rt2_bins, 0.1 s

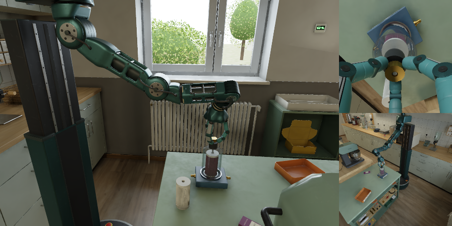R 558 211 217, 0 0 -100, 70 -72 0, 26, tips 0 -21 152, 18 10 152, -19 11 152. Base. Camera 680 -601 640, -35 87 -35, 93 38 0

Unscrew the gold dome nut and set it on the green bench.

0 128 128 128 128 128 88 205 128 127 128 129 129 128 127 129 128 128 128 128
